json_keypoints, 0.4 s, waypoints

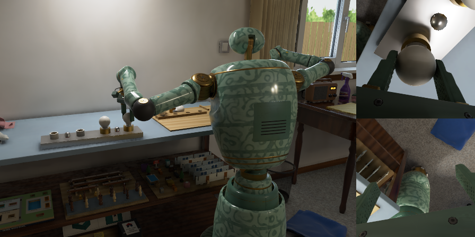R 459 -369 171, 0 1 -100, -33 -94 -1, 110. L 273 558 93, 0 -1 -100, 87 49 -1, 51. Base. Camera -1203 734 522, 92 -27 -28, -28 -96 1
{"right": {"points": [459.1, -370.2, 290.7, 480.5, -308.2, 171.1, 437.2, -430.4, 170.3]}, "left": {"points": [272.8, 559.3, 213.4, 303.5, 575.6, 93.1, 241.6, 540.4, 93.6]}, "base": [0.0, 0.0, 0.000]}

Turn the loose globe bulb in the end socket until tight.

{"right": {"points": [459.5, -370.0, 290.7, 480.9, -307.9, 171.1, 437.5, -430.4, 170.3]}, "left": {"points": [272.6, 558.6, 211.9, 301.1, 544.0, 92.2, 245.6, 570.9, 91.6]}}
